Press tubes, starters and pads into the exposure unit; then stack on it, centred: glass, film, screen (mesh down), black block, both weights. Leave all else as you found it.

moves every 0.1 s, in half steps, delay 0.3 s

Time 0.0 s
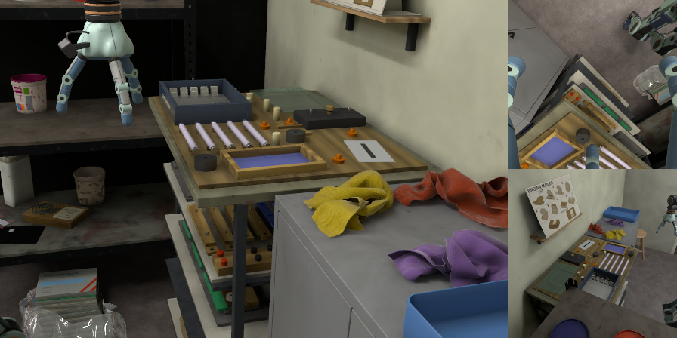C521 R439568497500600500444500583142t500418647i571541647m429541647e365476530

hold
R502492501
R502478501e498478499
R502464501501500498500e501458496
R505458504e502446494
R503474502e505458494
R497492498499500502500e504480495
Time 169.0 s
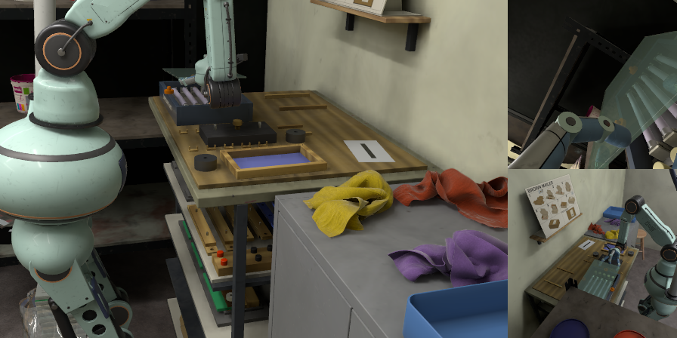C521 R470576646474488596497599511112t500531614i560554642m439552643e470497585

R503524510
R502522507504498498500
R500520503
R500520500504500501500
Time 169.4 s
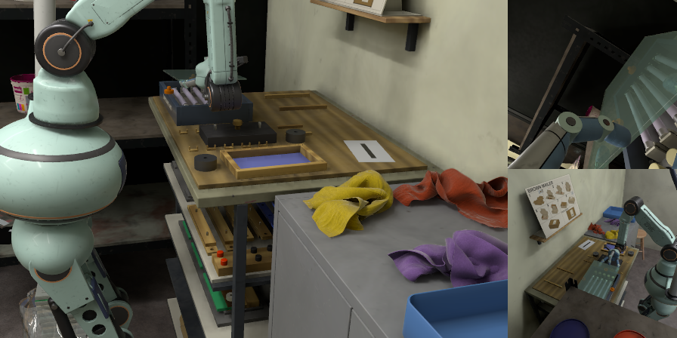C521 R470578647473488596498599512112t500531614i560554642m439552643e472500586

R500518500
R500518500502500501500
R499518502496500499500
R499516504491500498500
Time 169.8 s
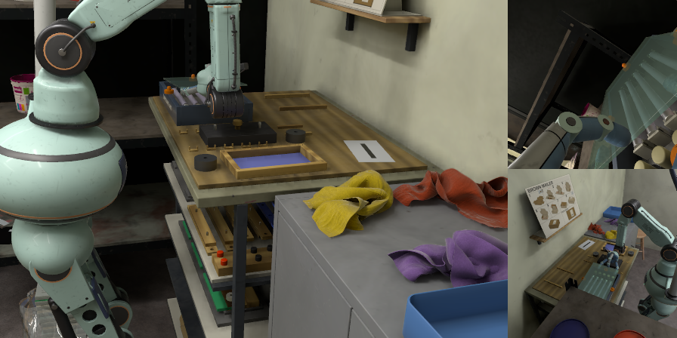C521 R470583648472489595499599512111t500531614i560554642m439552643e475504587

R499518504488500499500
R499518504487500498500
R499516504490500497500
R499512504491500498500
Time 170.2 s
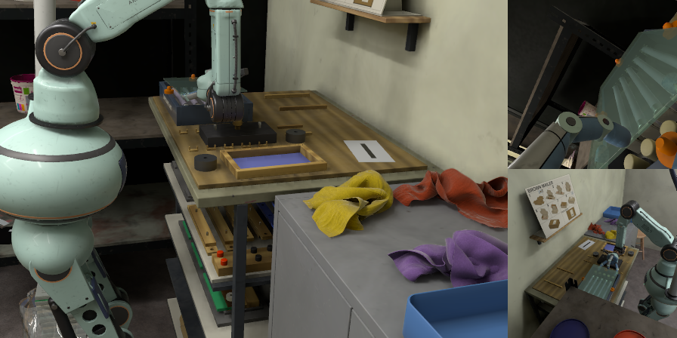C521 R470587649472493596499600508110t500530614i560552643m439550643e476506587

R500506503493500500500
R499502502
R499500502496500499500
hold
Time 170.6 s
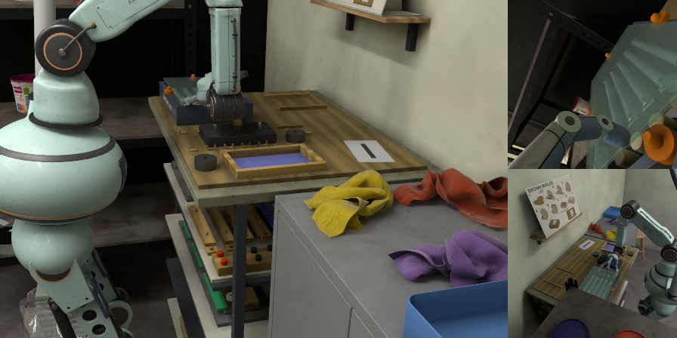C521 R470591650472499596500600501109t500530613i560552643m439550643e476505588

R500500500t500496495
R500502500496500499500t500494500i497490503m503489503
R499502502490500497500t500500498i500497501m500497501
R498500503484500495500t500505498i502505499m497505499
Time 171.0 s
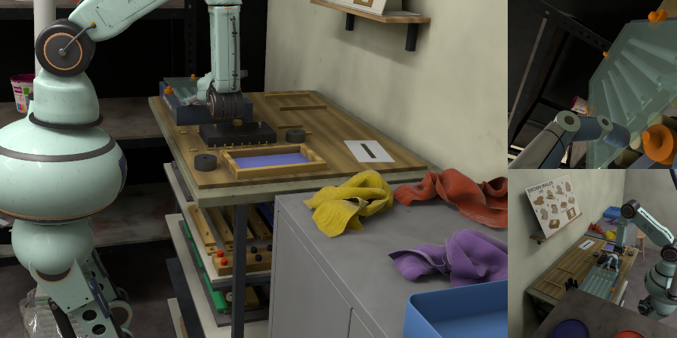C521 R470591650472501596500600499109t500530613i560551643m439550643e475504588

R498502506478500493500t500503497i505506498m495507498
R497504508472500492500t500499499i505506498m495506498
R498504506470502490500t500471518i510502501m491501501
R498504506470502490500t500422529i511498501m492499502
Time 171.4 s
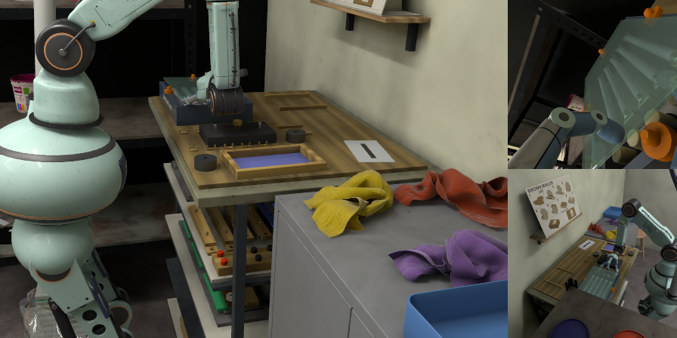C521 R470592650472508596502600493103t500525615i560549644m439547644e473501588

R500504507472500492500t500424528i509496501m492491503
R501502506475500494500t500439515i507489502m497489504
R502502494482500497500t500468503i504489502m499489503
R504502481491500498500t500484500i505489501m499489502
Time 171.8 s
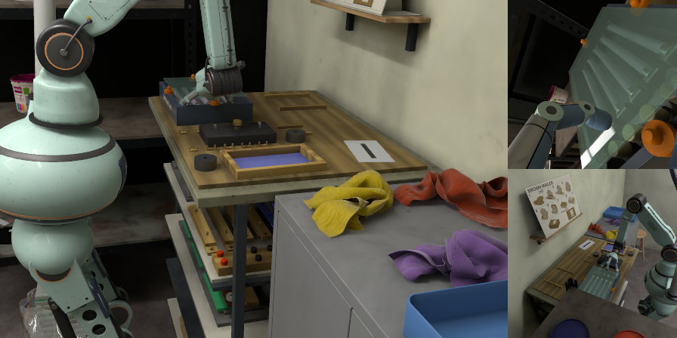C521 R469594652474529592508596472101t500499633i569552644m430553643e464491589

R507502473496502499500t500492499i501491501m498489501
R508500472m498492500
R508498476t500498500i499496501
R507500480i500497500m499496500
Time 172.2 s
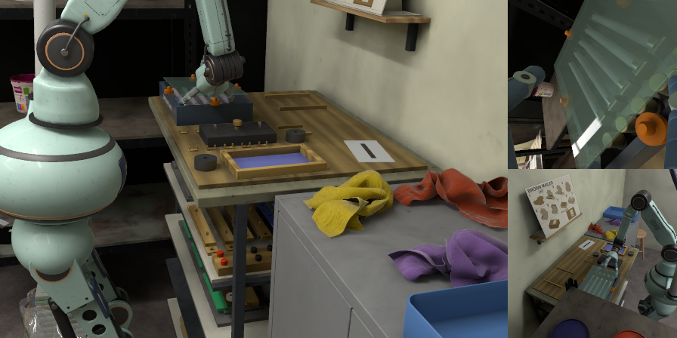C521 R470595650475542587512591460139t500435647i575542646m429542647e459486589

R506500482i499501500
R506500482i499504499m499498500
R504500481i500506499m501502500
R504498481i500507498m501504499
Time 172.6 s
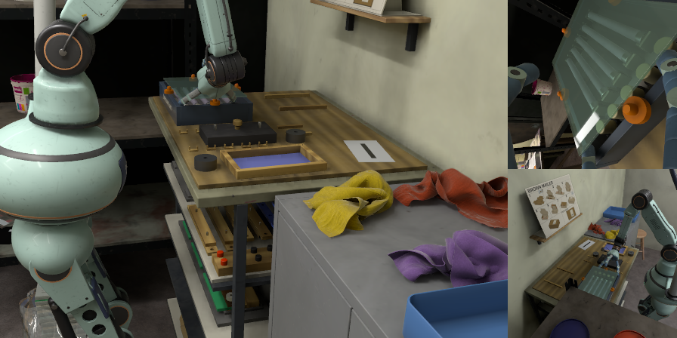C521 R472595645475542587512591459138t500432647i573533648m427536647e459486586

R507492480497500500500i501509498m501506499
R508488479496500499500i501509498m501506499
R506492485i500504499m501505499
Ri499501500
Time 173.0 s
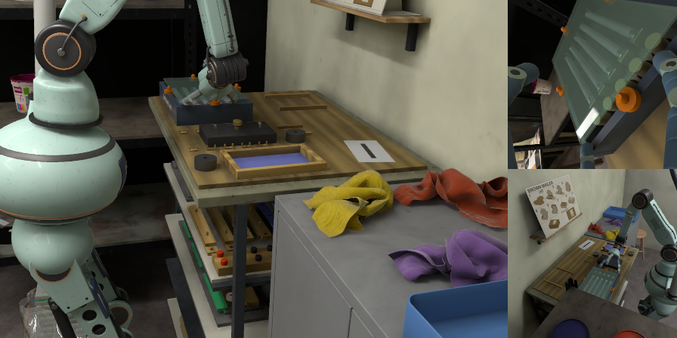C521 R473595641476542587512591459136t500432647i572533648m427534648e459486583

R500500500
Rm500501500
hold
hold
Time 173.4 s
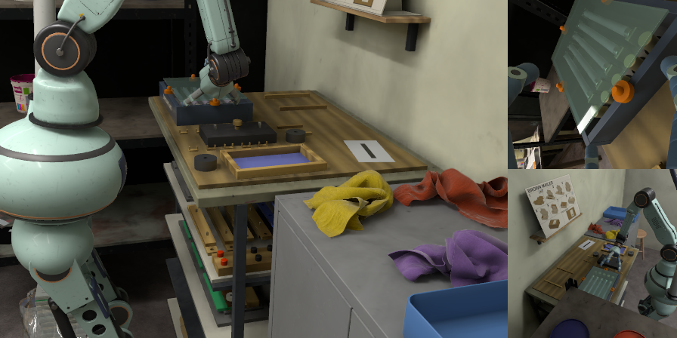C521 R474593638476544587512590458139t500432647i572542646m429540646e458485581

hold
Ri498499500
Ri496497500m503498500
Ri494496500m505497500
Ri493496500m507496500
Ri492496500m507496500
R500494500t500501500i495497500
R503476500501498498500t500506500i490494500m510494500
R507462498500496493500t500507500i490494500m510494500
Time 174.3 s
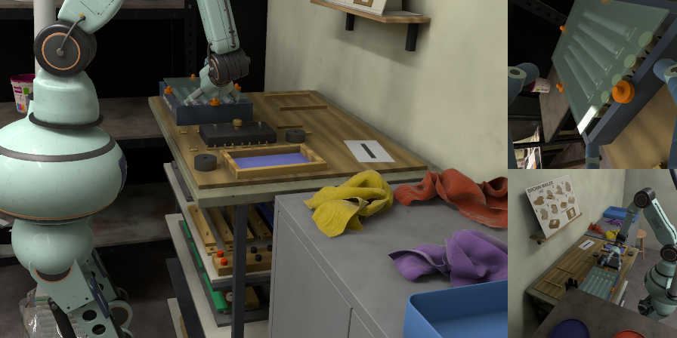C521 R474593638476544587512590458130t500432647i565537647m434538647e458484581

R518474493501492481500t500507500i491495500m510494500
R531492488502486470500t500506500m504498500
R538504486503484465500t500501500i499499500m501500500
R538506486503484465500t500509501i481489499m519489499
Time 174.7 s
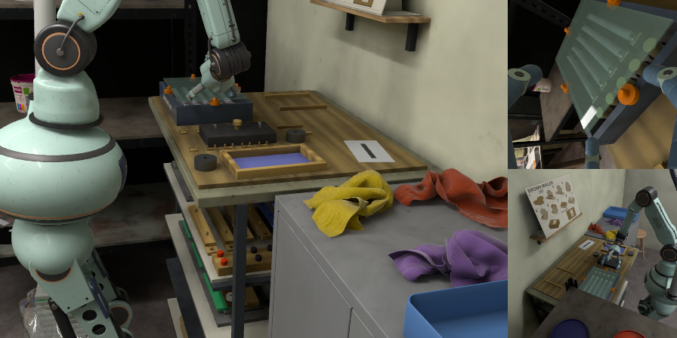C521 R475589638476544586515590458112t500436647i555532647m444532647e454482581

R535504486503484465500t500500499i499500500m502499500
R535504486503482465500t500506500i492495500m509495500
R535506486503482465500t500498499i509505500m492504500
R537506487503482465500
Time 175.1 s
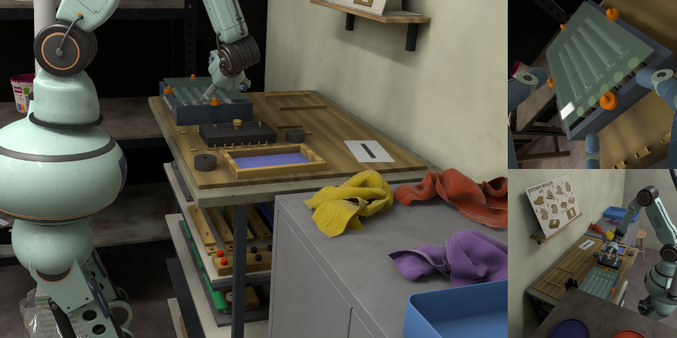C521 R482588635477548585540584463098t500442647i548528647m451529647e454482580

R537506487503482465500
R535506486500482466500i503502500
R535506486500482466500t500499500
R535504486502482467500
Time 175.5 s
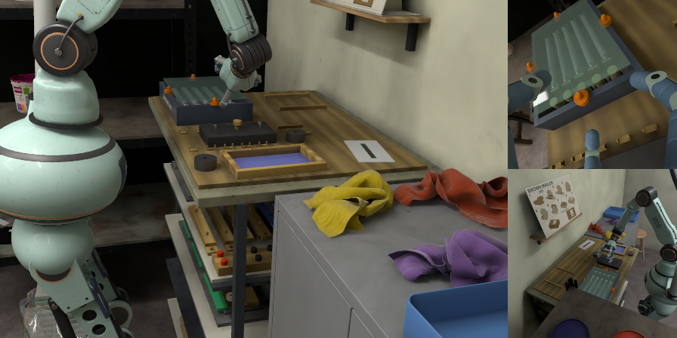C521 R490589632479552583565571472094t500444646i547527647m453527647e457483579

R538504486502480467500
R538506486500480466500
R535506486500480466500
R535506486502480467500
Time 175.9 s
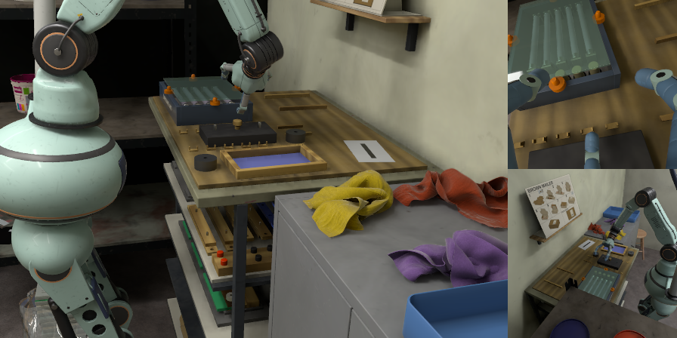C521 R497591629482556581584552484099t500443646i550529647m450528647e459485578

R535506486501480468500
R535506486499478467500
R535504486499478467500
R535506486499478467500
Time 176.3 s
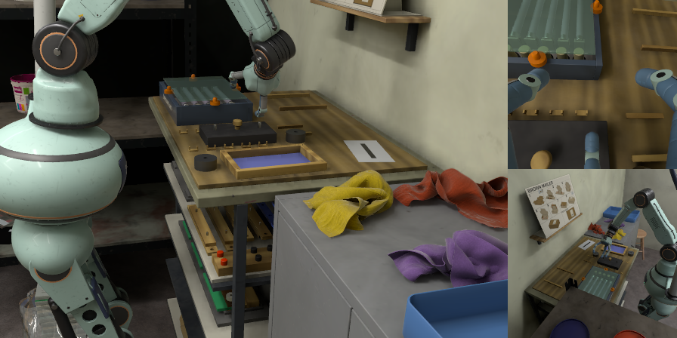C521 R505592626484559579596528498099t500442646i550529647m450528647e461487576

R538506486501478468500
R537504487501478468500
R537506487499478467500
R535506486498478469500
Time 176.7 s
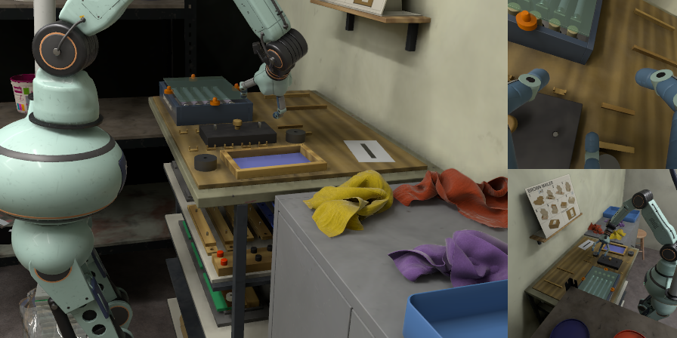C521 R513593622486563576599504515099t500442646i550529647m450528647e464490576

R535506486498476469500
R535506486498476469500
R537506487498476469500
R535504486500476470500
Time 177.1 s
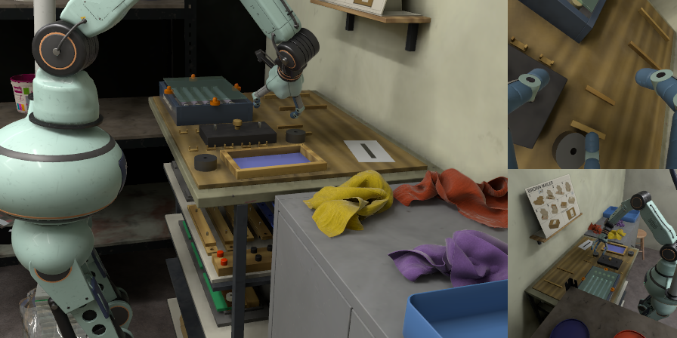C521 R521595619488566574593481532099t500442646i550529647m450528647e467492575

R535504486500476470500
R535506486498476469500
R535506486497476470500
R535506486497476470500
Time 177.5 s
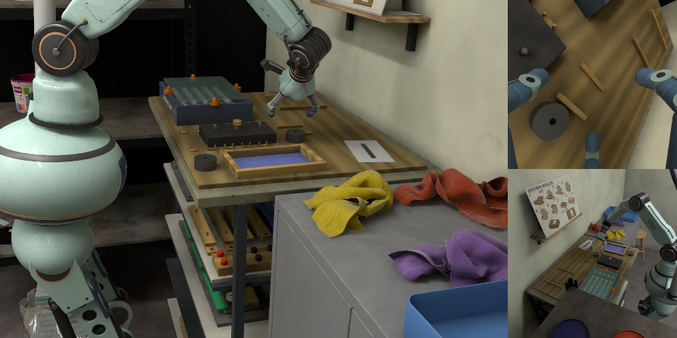C521 R529596616490569571578461548099t500442646i550529647m450528647e469496574

R538504486497476470500
R538506486497474470500
R535506486497474470500
R535506486496474472500
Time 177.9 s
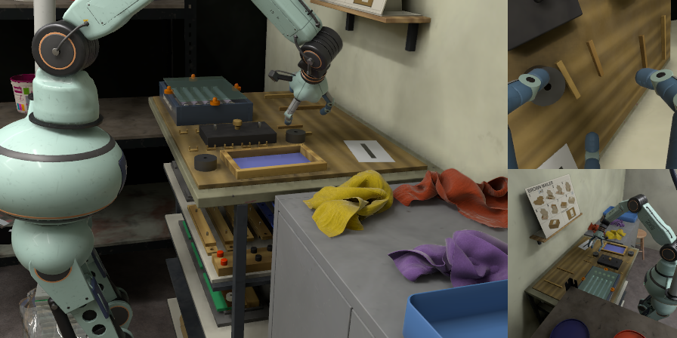C521 R537597613493572569557446562099t500442646i550529647m450528647e472499573

R537506487496474472500
R537506487496474472500
R535506486496474472500
R534504488496474472500
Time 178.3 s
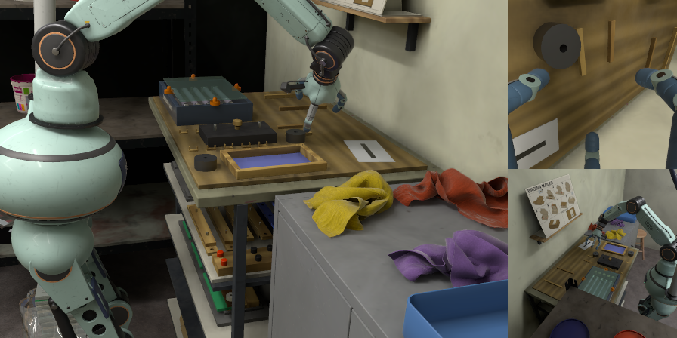C521 R545598610496575566531438572099t500442646i550529647m450528647e475503572

R535506486496472472500
R537506487495472474500
R537506487495472474500
R535504486495472474500
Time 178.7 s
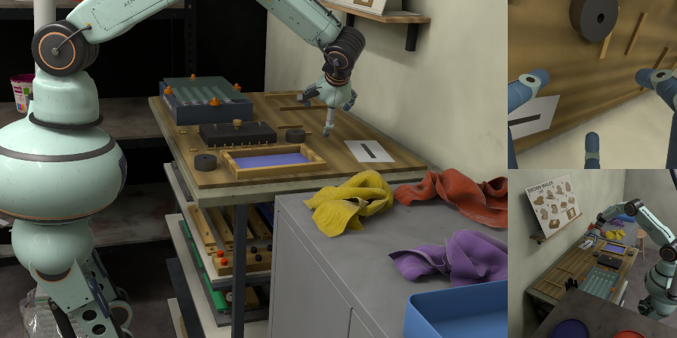C521 R553600607499578563502437578099t500442646i550529647m450528647e478508572

R535506486495472474500
R535506486495472474500
R535506486495472474500
R535506486493472475500
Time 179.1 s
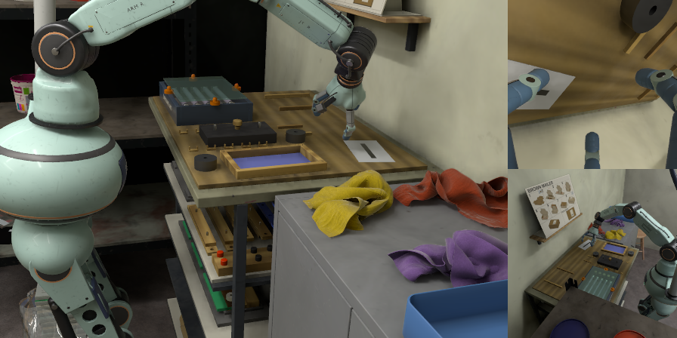C521 R561601604501580560473443577099t500442646i550529647m450528647e482514571

R537506487493472475500
R537506487493470475500
R536506484492470474500
R532506486492474477500
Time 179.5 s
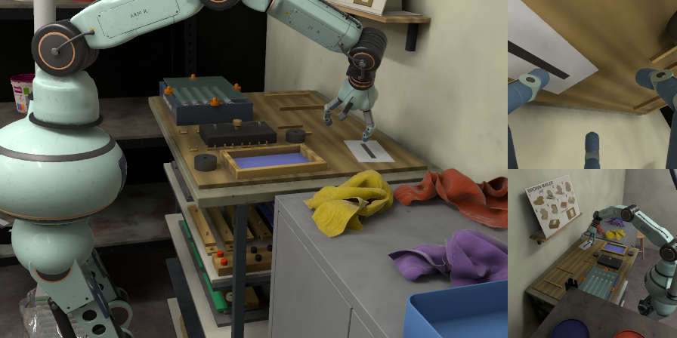C521 R569602601504582557447454571099t500442646i550529647m450528647e485521570

R524512491495480484500
R516516495497488490500
R507512498499494494500
hold
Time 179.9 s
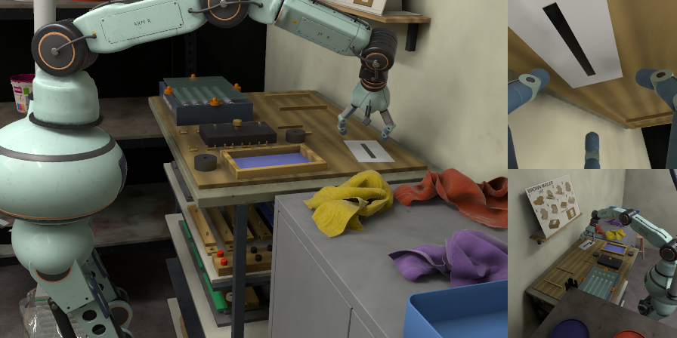C521 R576604597507584553425469559099t500442646i550529647m450528647e488530569

hold
hold
R503516500
R503530500499502502500
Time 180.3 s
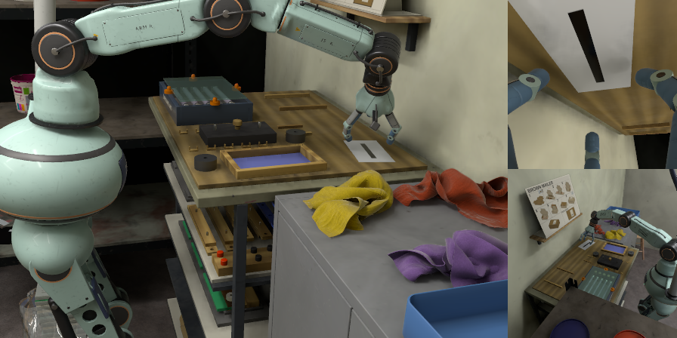C521 R578606597508585553420474554099t500442646i550529647m450528647e489534569

R501534498
R500526500500502500500
R500516500500508500500
R500510500499516502500
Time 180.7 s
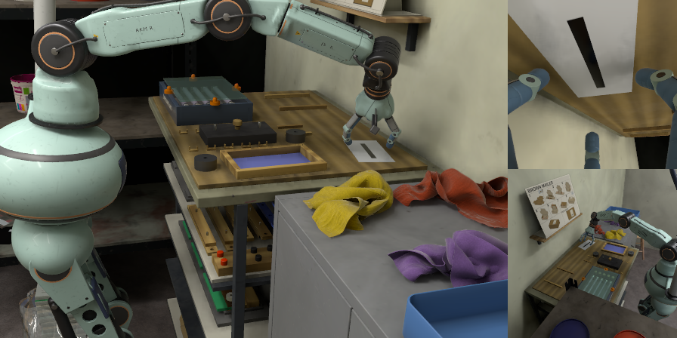C521 R579609597507585552421473555099t500442646i550529647m450528647e489536569

R502510501499526502500
R503510502500532500500
R502508504500534500500
R500508503500536500500
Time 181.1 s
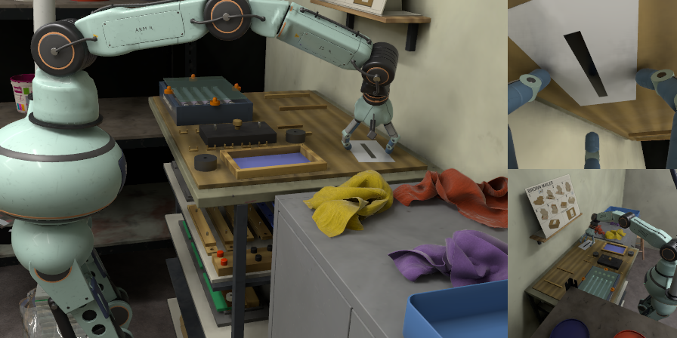C521 R579612596510585551424474559098t500443646i550529646m450528647e489535569

R502508501501536498500t500498501
R503508502501534498500t500497501i499501501
R502506504
R501504506503502500500
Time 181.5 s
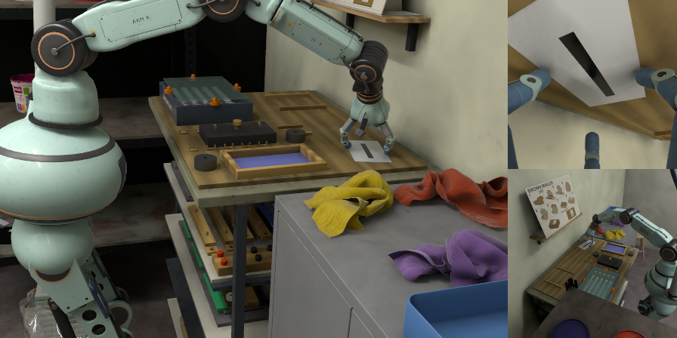C521 R579612596521586547440474575098t500444646i551528646m450528647e486525571

R500500503503486500500
R500498503503474500500t500498500
R500494503500468500500
R499492502500466500500
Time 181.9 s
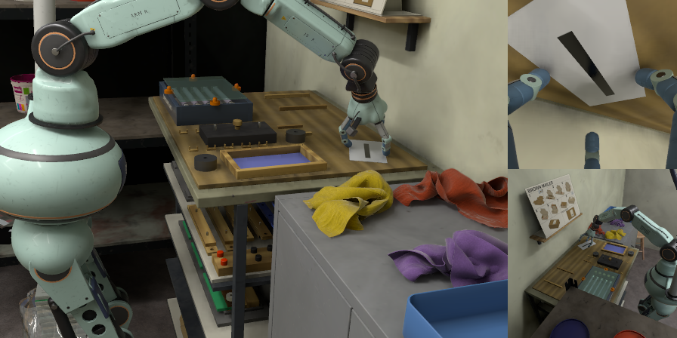C521 R580612596528585544450474583099t500443647i550529647m450528647e484520572

R499490502500468500500t500501500
R497494500502470501500
R497496500503474500500
R500496500503482500500
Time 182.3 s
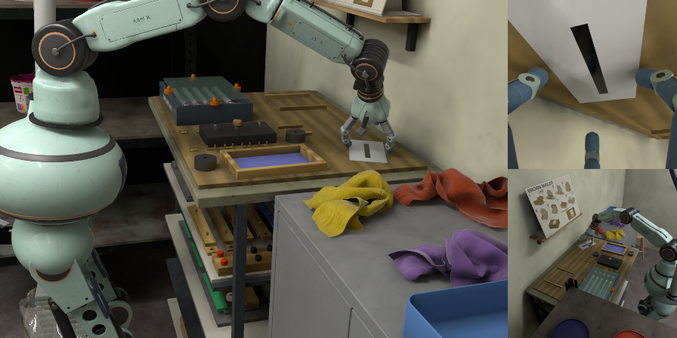C521 R579610596518585549433474570100t500441647i550529647m450528647e487527570

R500496500
R500500500500498500500
hold
hold
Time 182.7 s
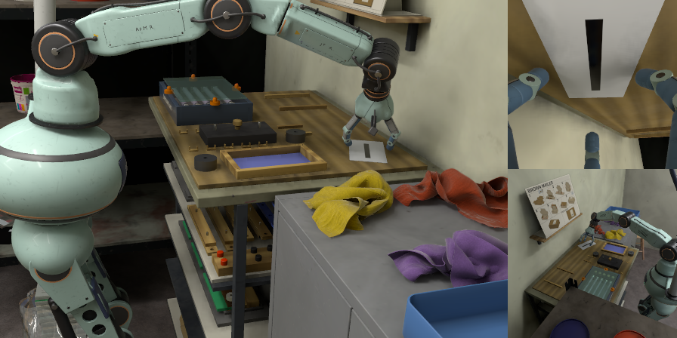C521 R579609597508585552421473556099t500442647i550529647m450528647e489535569

R496508499500498500500i501500500
R493516500t500504500i496497500m505498500
R496520502500498500500t500502500i499499500m501500500
R499518502t500503500i496498500m504498500
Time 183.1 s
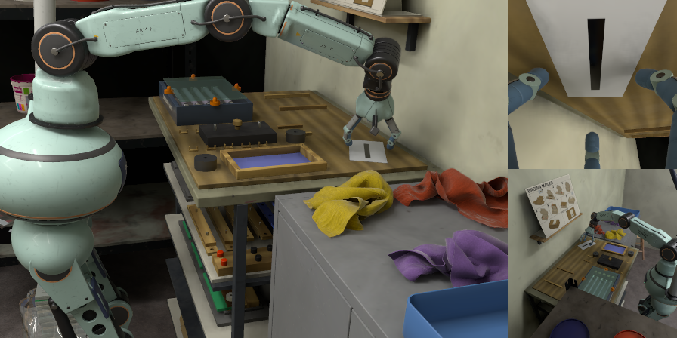C521 R579609597508585552421473555099t500442647i550529647m450528647e489536569

R500512500t500500499i501500500m499500500
hold
Ri502499500
R499510502t500499500m499501500
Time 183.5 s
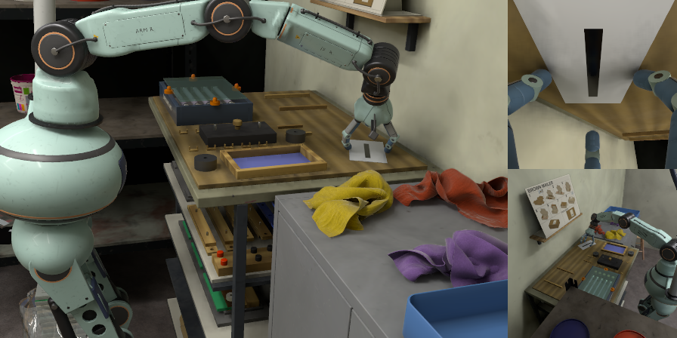C521 R578612597508585552420474554094t500445647i547528647m453528647e490536569

Rt500504501i497496500m504498500
Rt500505501i496496500
hold
Ri496496500m504498500
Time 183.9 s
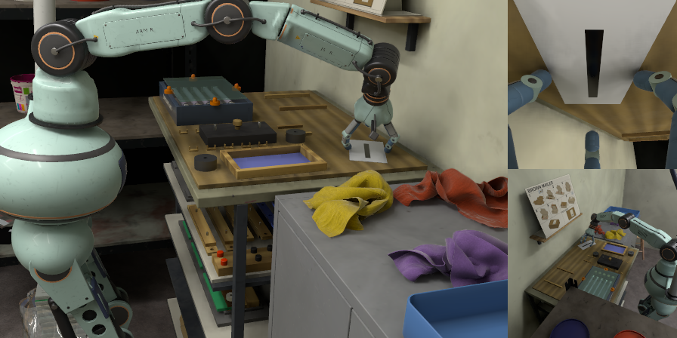C521 R578612597507585552420474553094t500445646i547529646m452527647e490537569

Rt500504500i496497500m504498500
hold
Rt500502500
Rt500505500i496497500m504497500
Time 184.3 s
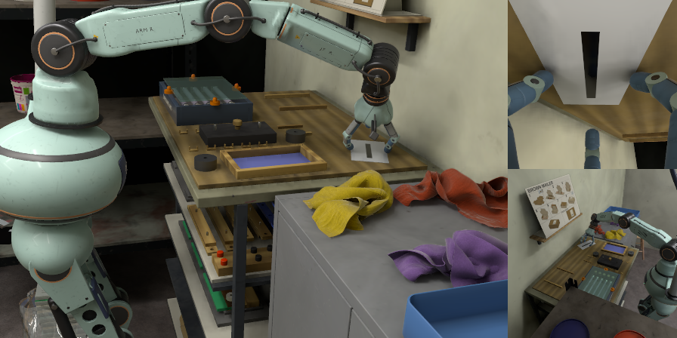C521 R578612596508585552419475554087t500447647i544526646m456525647e490536569

Ri496497500
Ri496497500m504498500
Rt500506500i497498500m503498499
Rt500507500
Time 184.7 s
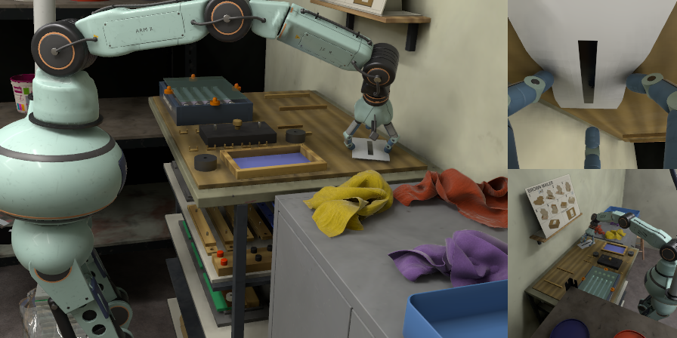C521 R578612596508585552420475554082t500447647i541524646m459524647e489536569

hold
Rt500507500
Rm499501500
Rt500504500i501500500
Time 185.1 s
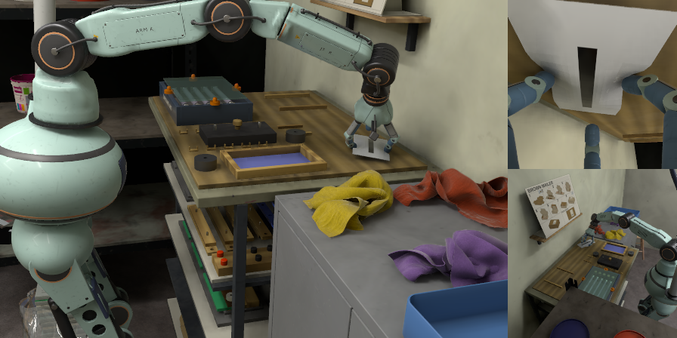C521 R578612596508585552420475554075t500448646i537521647m463521646e490536569

R496504502i499499500m501500501
R496502502
Rm501500500
hold
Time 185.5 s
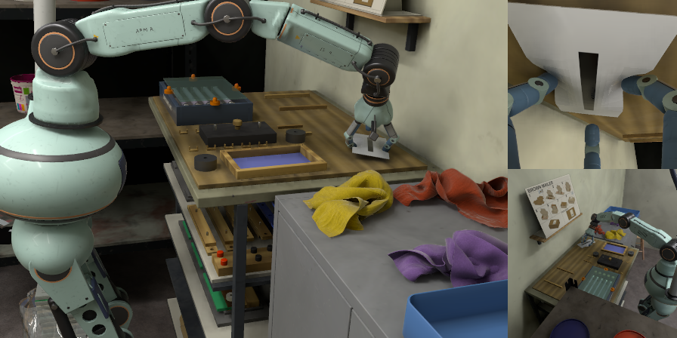C521 R578612596508585552420475554073t500451646i537521647m463521646e490536569

R499502502502500501500i502501500m497502500
hold
Rt500511500i491495500
Rt500514500i492496501
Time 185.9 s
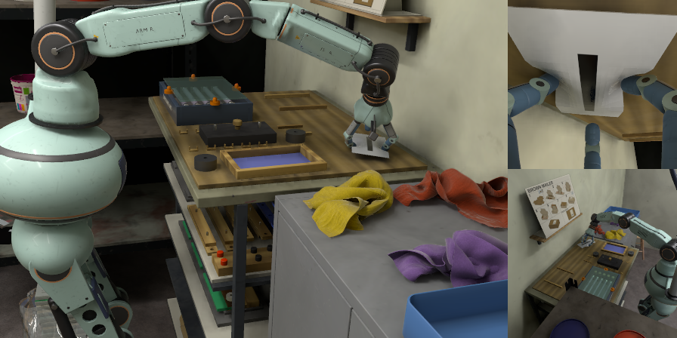C521 R578612597507585552420474554071t500453646i536521647m464521646e490536569

Rt500512501i493496501
Rt500507501i493495501
Rt500505500i492494500
Rt500506500i491494499
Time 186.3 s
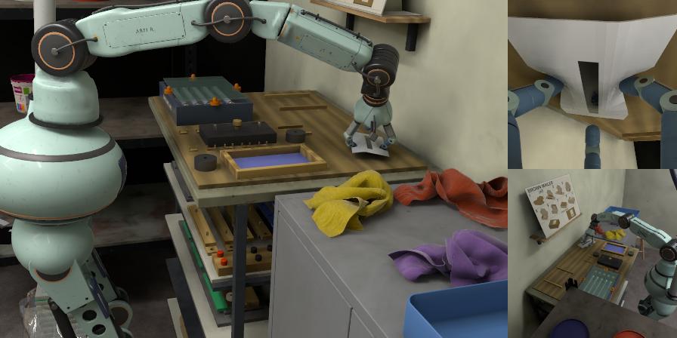C521 R578613597507585552420474554065t500461647i532519647m462522647e490537569

Rt500507500i490493498
Rt500507500i496498499
Rt500507499i499500499
Ri503503499
